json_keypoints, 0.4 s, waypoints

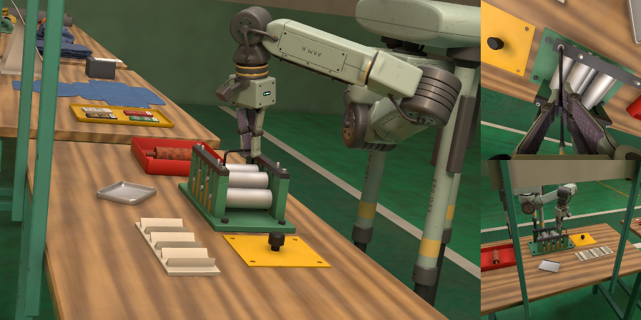R 570 123 151, -17 -5 -98, 33 -94 -1, 3. Base. Camera 1220 1562 474, -39 -90 -22, -92 37 13
{"arm": {"points": [591.4, 129.5, 269.4, 566.6, 134.4, 151.5, 574.4, 112.2, 151.2]}, "base": [0.0, 0.0, 0.000]}

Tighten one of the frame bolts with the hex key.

{"arm": {"points": [588.0, 143.9, 269.5, 565.7, 155.4, 151.7, 566.2, 135.4, 151.3]}, "base": [0.1, 0.1, 0.000]}
